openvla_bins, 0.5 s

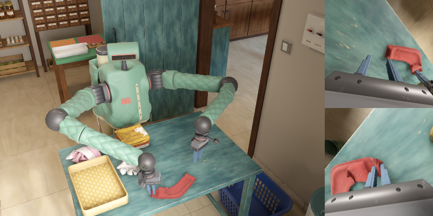R -54 434 1679, 11 84 54, -99 7 9, 12. L 191 275 1769, -9 91 41, -59 28 -76, 44. Base. Camera 1282, -1 -84 -54

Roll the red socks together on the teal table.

132 128 128 127 128 128 7 128 128 128 128 128 128 103 128 128 128
